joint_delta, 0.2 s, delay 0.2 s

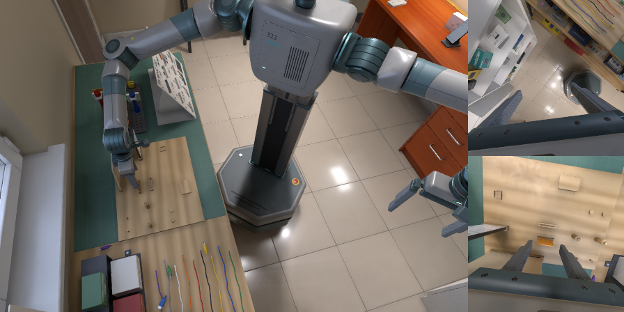R joints 58 51 -76 91 -110 79 -95, 597 -368 866, -1 0 -100, 72 70 -1, 72. L joints 146 84 -129 113 101 -103 29, 433 533 1218, 0 0 -100, 0 -100 0, 128. Torso joints 834. Base. Camera 930 214 1928, -49 -23 -84, -48 87 5

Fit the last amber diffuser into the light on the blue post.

R494500499497494491501500 L500500500499500500500500 B500500500
